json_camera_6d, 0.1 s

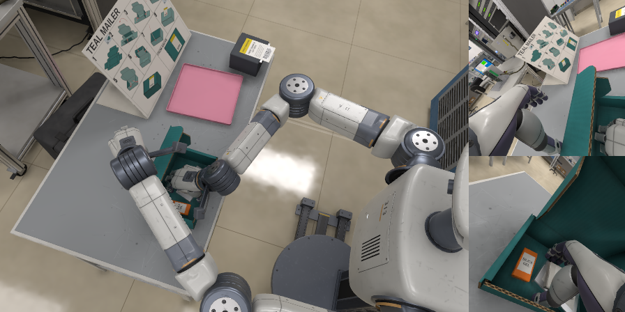R -148 115 1024, -8 44 89, -93 -36 10, 74, tips 15 2 125, 21 92 126, 4 91 125, -12 92 122, -27 92 108. L -249 -5 881, -12 35 93, 40 87 -28, 86, tips 15 4 124, 21 -98 125, 4 -97 125, -12 -98 121, -28 -98 106. Base. Camera 994, 7 -44 -89
{"right": {"position": [-0.148, 0.115, 1.024], "rotation": [-0.363, 0.823, -0.436, -0.929, -0.358, 0.097], "gripper": 0.074, "thumb": [0.015, 0.002, 0.125], "index": [0.021, 0.092, 0.126], "middle": [0.004, 0.091, 0.125], "ring": [-0.012, 0.092, 0.122], "little": [-0.027, 0.092, 0.108]}, "left": {"position": [-0.249, -0.005, 0.881], "rotation": [0.909, -0.340, 0.242, 0.401, 0.872, -0.280], "gripper": 0.086, "thumb": [0.015, 0.004, 0.124], "index": [0.021, -0.098, 0.125], "middle": [0.004, -0.097, 0.125], "ring": [-0.012, -0.098, 0.121], "little": [-0.028, -0.098, 0.106]}, "base": [0.000, 0.000, 0.000]}

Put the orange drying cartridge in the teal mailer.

{"right": {"position": [-0.147, 0.113, 1.026], "rotation": [-0.368, 0.822, -0.434, -0.927, -0.362, 0.101], "gripper": 0.075, "thumb": [0.015, 0.002, 0.125], "index": [0.021, 0.092, 0.126], "middle": [0.004, 0.092, 0.126], "ring": [-0.012, 0.093, 0.122], "little": [-0.028, 0.094, 0.107]}, "left": {"position": [-0.249, -0.005, 0.881], "rotation": [0.909, -0.340, 0.241, 0.401, 0.872, -0.280], "gripper": 0.086, "thumb": [0.015, 0.004, 0.124], "index": [0.021, -0.097, 0.125], "middle": [0.004, -0.097, 0.125], "ring": [-0.012, -0.098, 0.121], "little": [-0.028, -0.097, 0.105]}, "base": [0.000, 0.000, 0.000]}
